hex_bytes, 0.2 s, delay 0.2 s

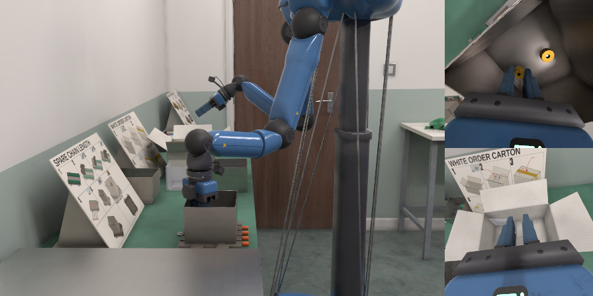R -107 245 2042, -82 57 -6, -7 0 100, 19. L -67 449 1212, 0 100 0, 67 0 -74, 21. Base. Camera 512, 0 19 98, 100 1 0

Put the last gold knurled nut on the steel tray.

800800800800800800CBF7FF7FA80280E7FBD00FEA800800800
